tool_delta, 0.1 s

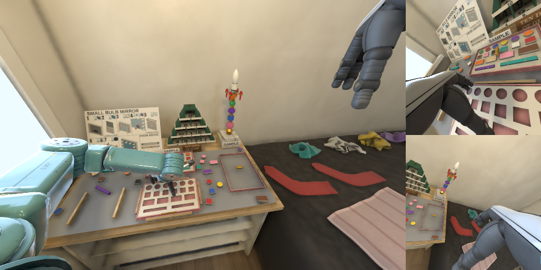R 234 62 231, 0 100 0, 49 0 87, 96, tips 15 -12 123, 21 106 124, 4 106 125. L -170 528 401, 0 100 -1, 81 -1 -58, 96, tips 15 12 123, 21 -106 124, 4 -106 126. Base. Head 29 33. Camera 1361, 0 54 84, 100 0 0

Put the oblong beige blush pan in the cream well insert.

L498494499501499500487t500489501i500516501m500512499 B500500500
